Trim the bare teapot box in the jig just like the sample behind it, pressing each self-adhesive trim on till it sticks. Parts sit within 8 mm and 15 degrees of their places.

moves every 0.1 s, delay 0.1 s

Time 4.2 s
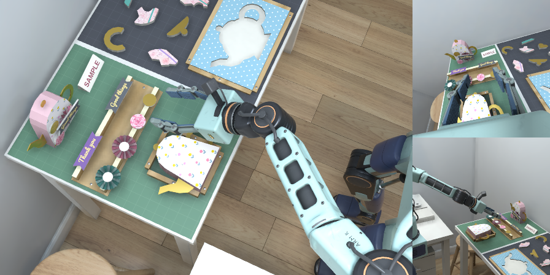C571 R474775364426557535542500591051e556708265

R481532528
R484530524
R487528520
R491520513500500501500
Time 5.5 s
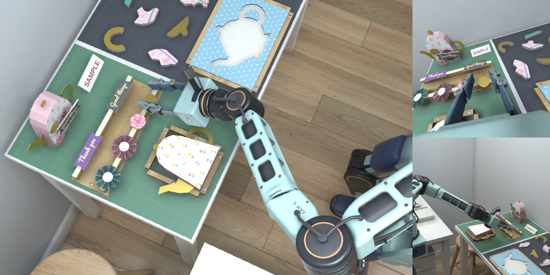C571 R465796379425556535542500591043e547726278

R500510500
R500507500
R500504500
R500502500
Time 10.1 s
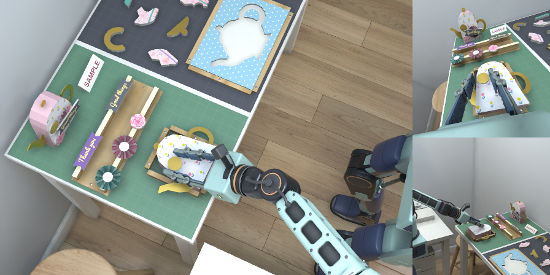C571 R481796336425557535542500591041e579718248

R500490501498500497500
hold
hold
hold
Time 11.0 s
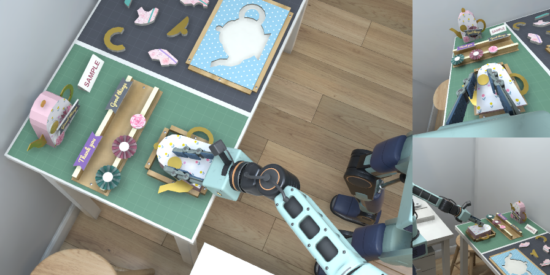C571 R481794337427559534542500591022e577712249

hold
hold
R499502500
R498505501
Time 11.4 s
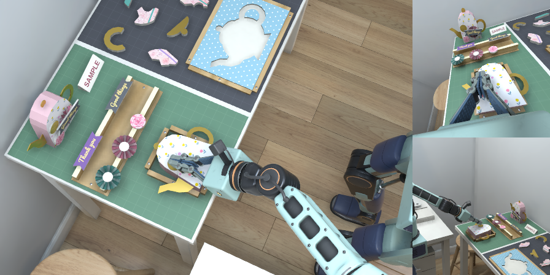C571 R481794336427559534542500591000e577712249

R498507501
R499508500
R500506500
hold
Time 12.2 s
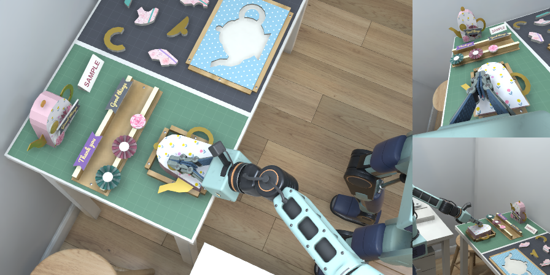C571 R480796337426559534542500591000e577715249

R500496500
R500490500
R500489500
hold
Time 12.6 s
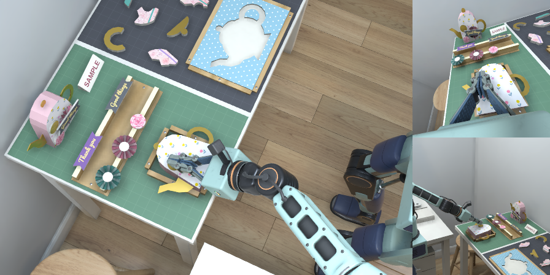C571 R481793337427559534542500591000e576711249

R500499500
hold
hold
R498496503500500500540
R494492507500500501540
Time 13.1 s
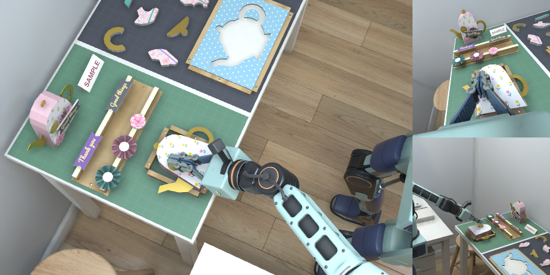C571 R480792337427559534542500591001e576710249

R487490515500500501540
R481492523501500501536
R477495530
R474498532
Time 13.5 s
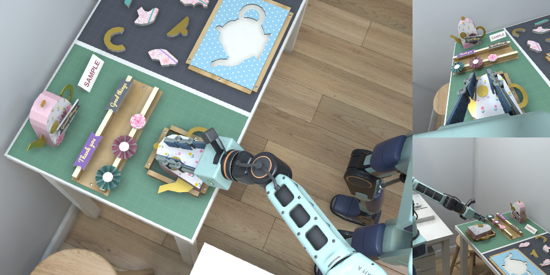C571 R474789345426558534542500591046e567710255

R474501532500500501500e471512523
R475504531501501502500
R478507528
R481509523
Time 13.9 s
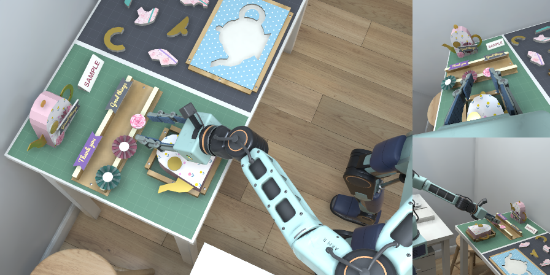C571 R463790358426557535543500590047e555715266

R488510515500500501500
R494509508
R498506503
R499504501
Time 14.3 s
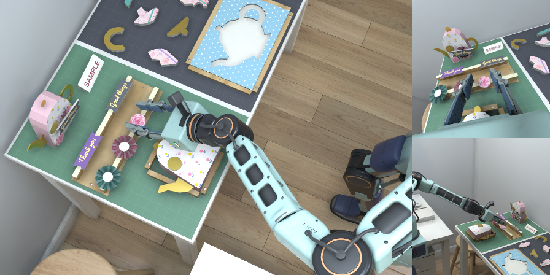C571 R458793364425556536543500590047e552720270

hold
hold
hold
R500505500
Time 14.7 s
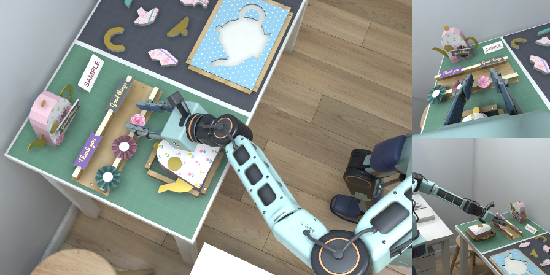C571 R458794364425556536543500590047e552720270

R500510500
R501512501
R501510501
R500507500
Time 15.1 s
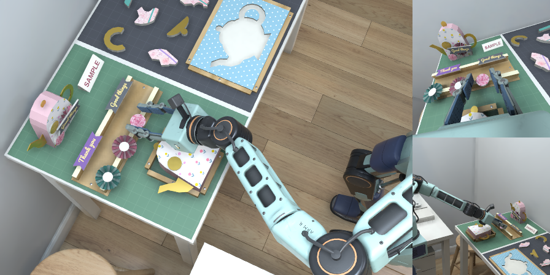C571 R458798365425556536543500590047e552724271

R499505500
hold
hold
hold
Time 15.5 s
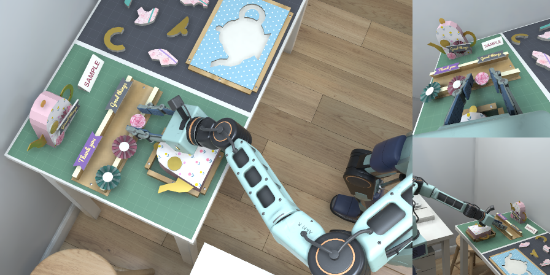C571 R458800365425556536543500590047e552725271

R500500500500500500487
hold
hold
hold
R501500500
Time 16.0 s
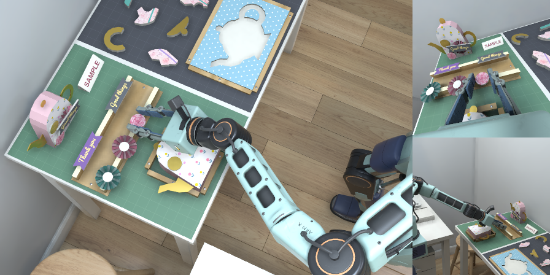C571 R458800365425556535543500590037e552725271

hold
R501497500500500500496
R502492498
R506486493
R514482485
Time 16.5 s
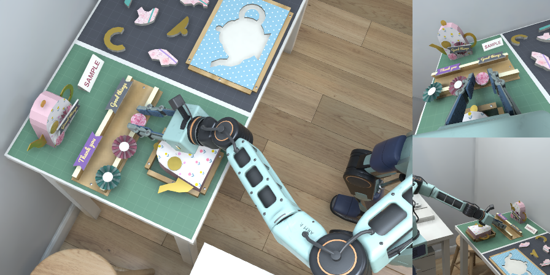C571 R459797363425556535543500590037e553722269

R522481477
R528483471
R532487467
R534491465500499500500
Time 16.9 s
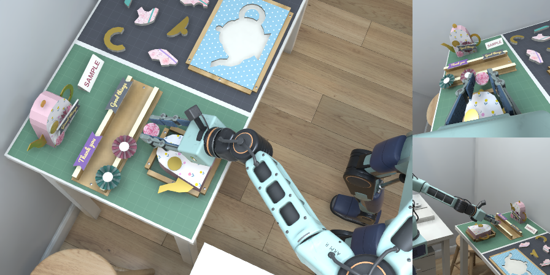C571 R471789351425556535543500590037e564715257

R535495464
R535498464
R533501466
R529504470
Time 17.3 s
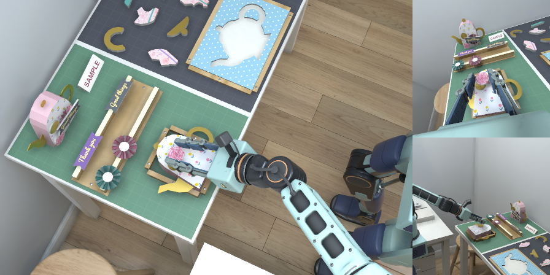C571 R486788336424556535542500591037e583712246

R523506477
R515506485
R508507492
R503506497
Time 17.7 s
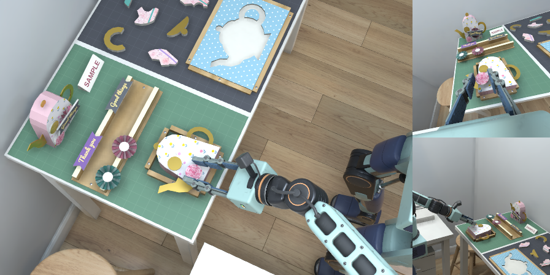C571 R493790329425556535542500591037e594713241

R501503499
hold
hold
hold
R500505500
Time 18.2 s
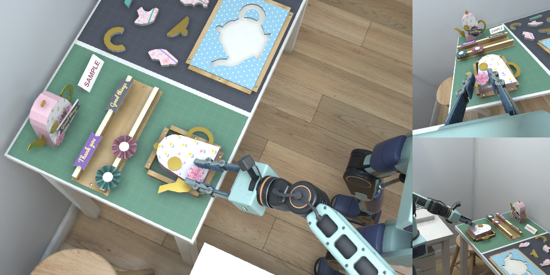C571 R493791329425556535542500591037e594714241

R500509500500501500500
R500510501
R500509500500501500500
R499507500
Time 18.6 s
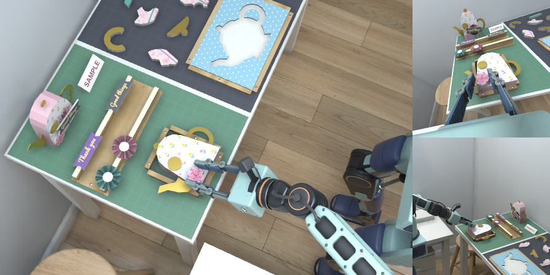C571 R493794329425556536543500590037e594717241

R500504500
R500502500
hold
R500500500
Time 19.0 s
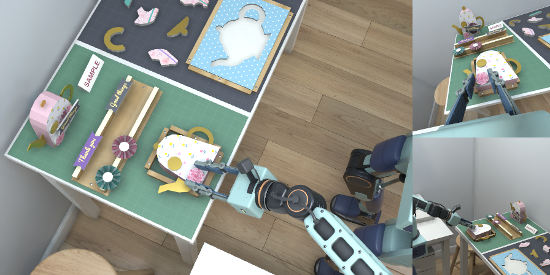C571 R493796329425556536543500590037e594718241

hold
R500500500500500500510
R500500500500500500508
hold
hold
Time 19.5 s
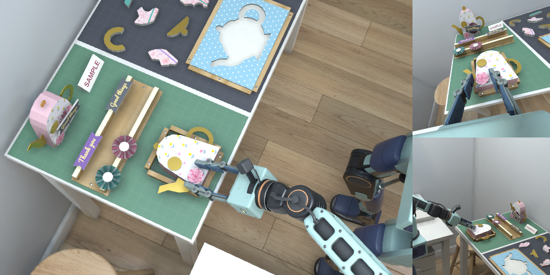C571 R493796329425556536543500590045e594718241

R500500500500500499500
R500497500499500498500
R499493501499500497500
R500492501499501497500
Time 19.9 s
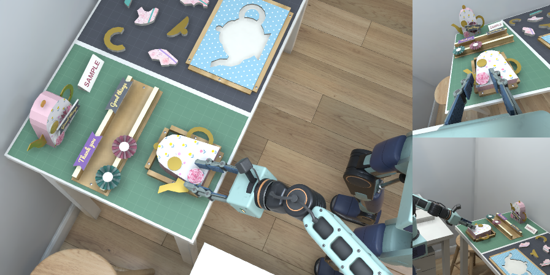C571 R493795329427558535543500590045e592714242

R500492501498501497500
R500495500
hold
hold
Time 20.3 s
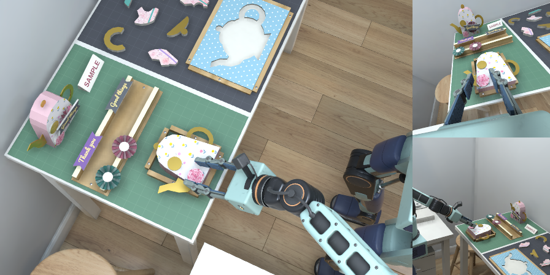C571 R493793329429561535544500590045e589707243

hold
R500500500500499500460
R500500500500499500460
R500500500500500500460
R500500500500500500466
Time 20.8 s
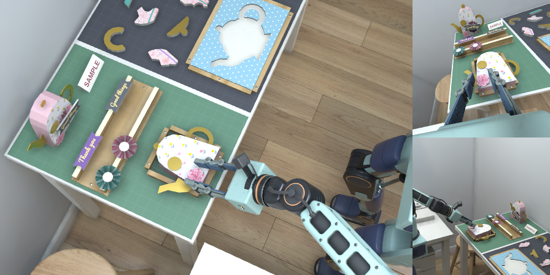C571 R493793329428561534543500590028e589708243

hold
hold
R500501500
R499504500
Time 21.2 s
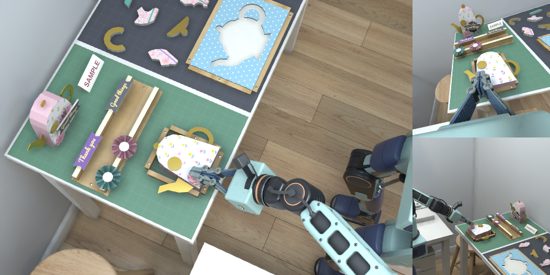C571 R493793329428561534543500590000e589708243

R498507500
R498508500
R500507500
R501505500
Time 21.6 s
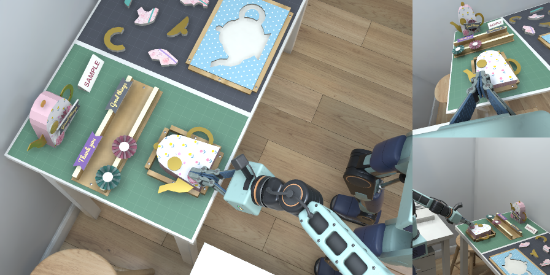C571 R493795329428560534543500590000e589711243

hold
hold
R500504500
R500501500
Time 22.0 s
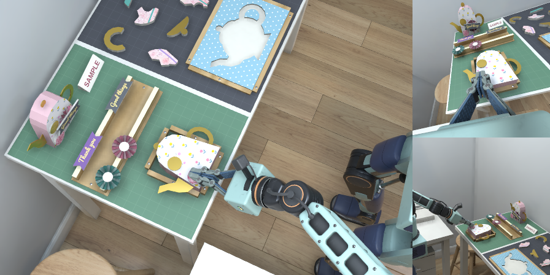C571 R493795329428560535543500590000e589712243

R500498500
R500492501
R500488501
R500492500
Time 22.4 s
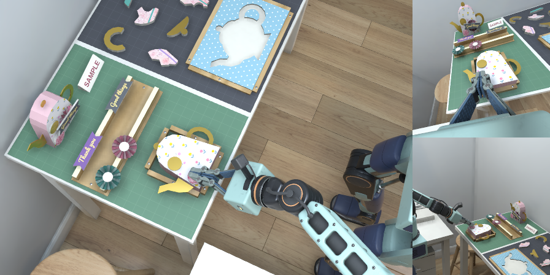C571 R493793329428561534543500590000e589708243

hold
hold
R495495502501501500540
R488491505501501501540
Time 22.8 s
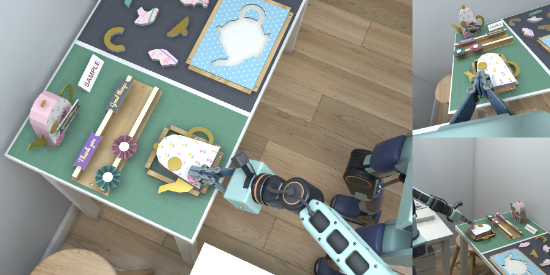C571 R493792329428561535543500590000e588706244

R476491510500502501540
R464493516500502501540
R456496519501502501540
R453498521501503502538
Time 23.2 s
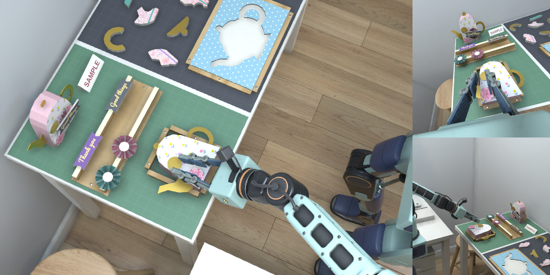C571 R480788335429560537546500589037e576704250

R452501521501503502500
R453504521501503502500
R457508519501503502500
R464510515501502502500
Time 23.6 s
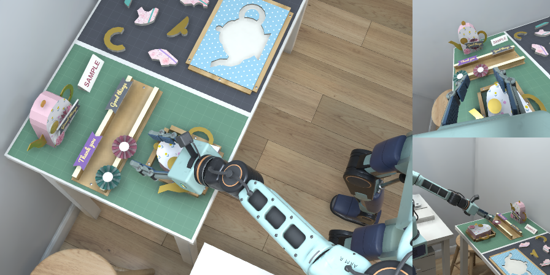C571 R460789344429557542550499586068e561707261

R476511510
R487511506500500501500
R494508502
R498505500500501501500
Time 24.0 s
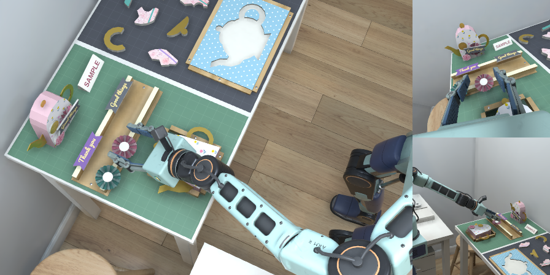C571 R450794348429556543552499586068e555712265

hold
hold
hold
R501505500
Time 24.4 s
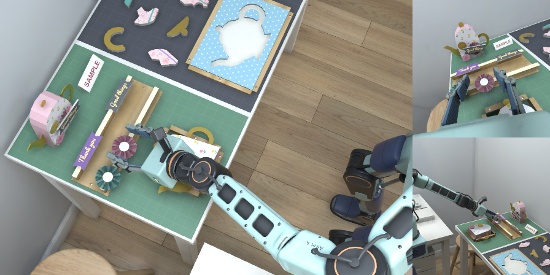C571 R450794348429555544552500585068e556713265

R501510500
R501512500500499500500
R500510500
R500507500
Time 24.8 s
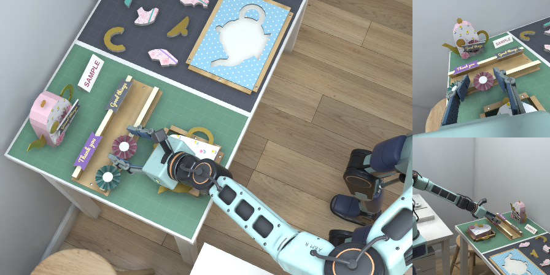C571 R450798348429555543552500586068e556717265

R500504500
hold
hold
hold
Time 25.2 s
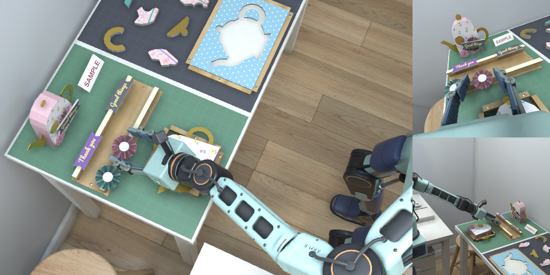C571 R450800348429555543552500586068e556718265

R500500500500500500488
hold
hold
hold
R501497499
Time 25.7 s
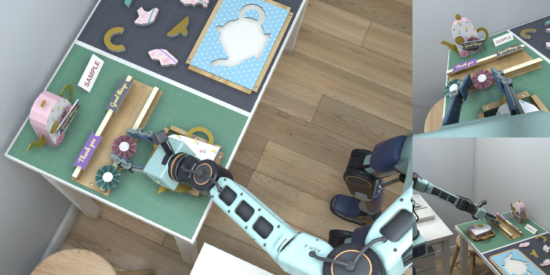C571 R450800348429555543552500586059e556718265

R502492499
R510485499500500500496
R521480499
R534479497
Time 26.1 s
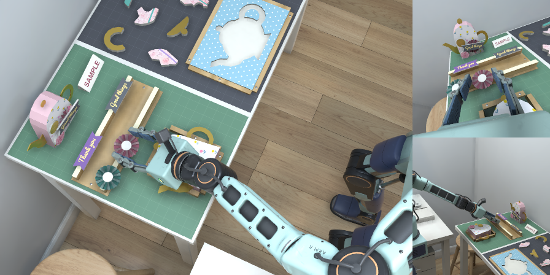C571 R455794347429555543551500586058e559713262

R544481495500501500500
R550487495
R553493495
R551497496
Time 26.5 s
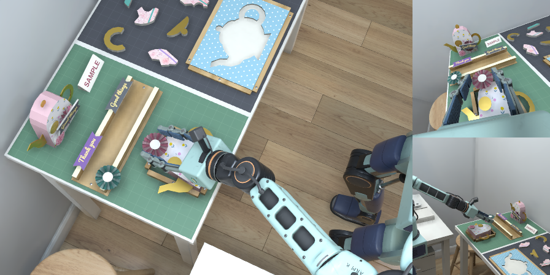C571 R476788345429555543552501586058e573710251

R546502496
R535505497500501499500
R522507498
R512508499
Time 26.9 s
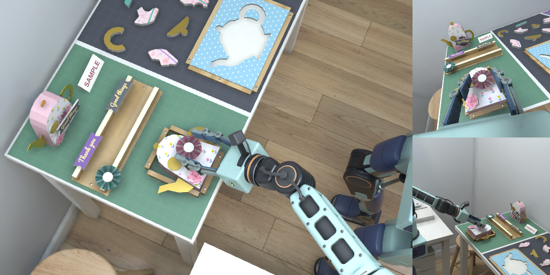C571 R491789343429555543552500585058e583713245

R505507500
R501504500
hold
hold
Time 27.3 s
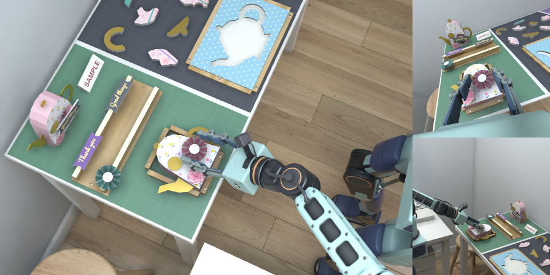C571 R493791343429556544553500585058e584715245

hold
R500505499
R500510499
R500511499
R500509499
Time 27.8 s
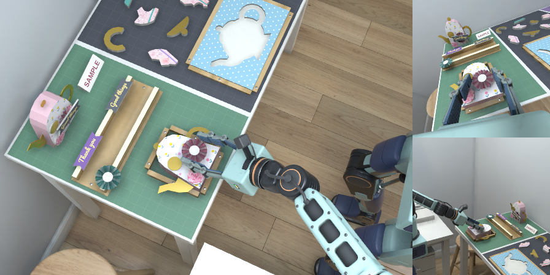C571 R493793343429556544553500585058e585718245

R500507500
R500505500
hold
hold
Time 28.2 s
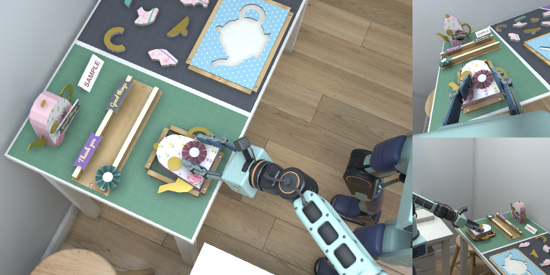C571 R493795343429555544553500585058e585720245

R500502500500500500510
R500502500500500500508
R500500500
hold
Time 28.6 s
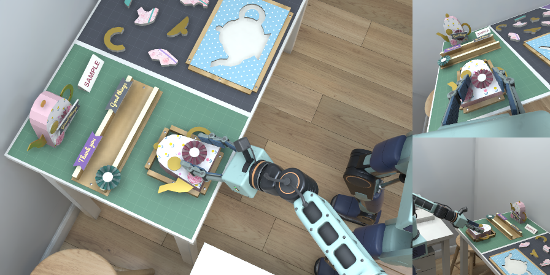C571 R493796343429555544553500585066e585721245

R500497500500500499500
R499494500499500498500
R500492500498500497500
R500491501498500496500
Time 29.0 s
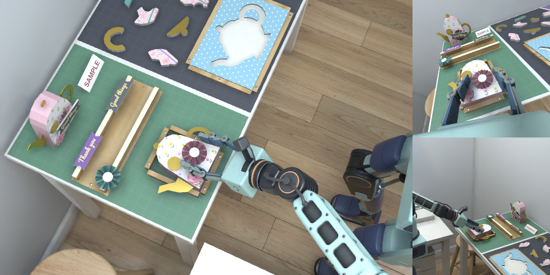C571 R493794343430557543553500585066e583715246

R500493501498500497500
hold
hold
hold
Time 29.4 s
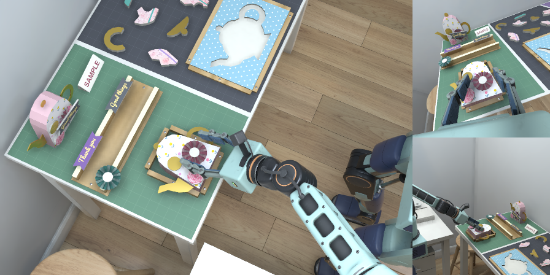C571 R493792343432560542553500585066e580709247

R500500499500500500460
R500500499500500500460
R500500500500500500460
R500500500500500500460
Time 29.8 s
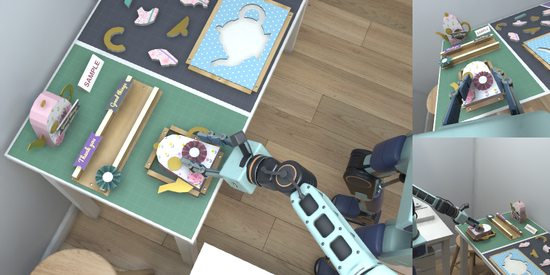C571 R493792343432560542553500585041e580709247

R500500500500500500460
R500500500500500500466
hold
hold
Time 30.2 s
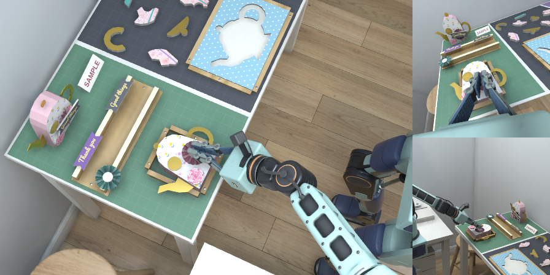C571 R493792343432560542553500585000e580709247

hold
hold
R499502500
R499505501
R499508501
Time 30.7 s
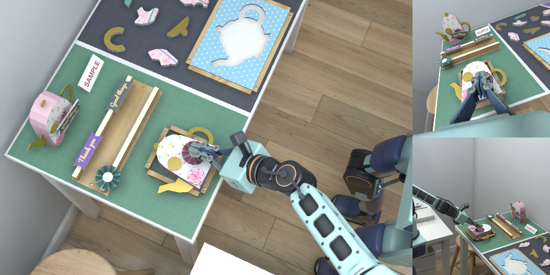C571 R493793343432560542553500585000e580710247

R499508500
R500506500
R500504500
hold
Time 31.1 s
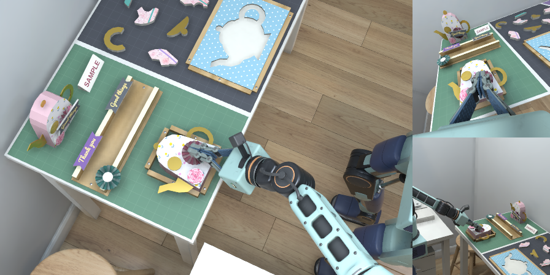C571 R492795343432560542553500585000e580713247

hold
R500502500
R500499500
R500494500
R500489500
